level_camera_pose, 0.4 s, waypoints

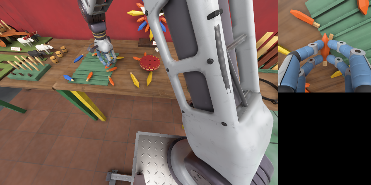R -189 371 479, -1 100 0, -86 0 51, 6, tips 18 -8 146, 18 14 146, -18 12 146, -18 -11 146. Base. Camera 1299, 0 83 56, 100 0 0
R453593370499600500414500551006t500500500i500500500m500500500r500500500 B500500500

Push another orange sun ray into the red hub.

R479594373500600501461499592000t500512494i500483492m500482491r500518491
